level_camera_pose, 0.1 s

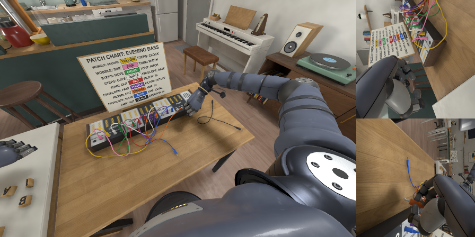R 48 494 442, -54 83 15, -27 0 -96, 0, tips 18 35 106, 19 56 107, 7 45 62, -10 43 56, -22 42 51. L -579 429 181, -38 71 60, -84 1 -54, 11, tips 17 -28 106, 17 -65 108, 6 -44 74, -10 -40 66, -22 -40 60. Base. Camera 605, 0 78 63, 100 0 0
R512623361446583515473500404000t500500500i500500500m500500500r500500500l500500500 L355607295462571560416501446011t500500500i500500500m500500500r500500500l500500500 B500500500

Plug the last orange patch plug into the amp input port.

R509623367433568529461500408000t502515492i503487492 Lt500501500i499500500m500500499
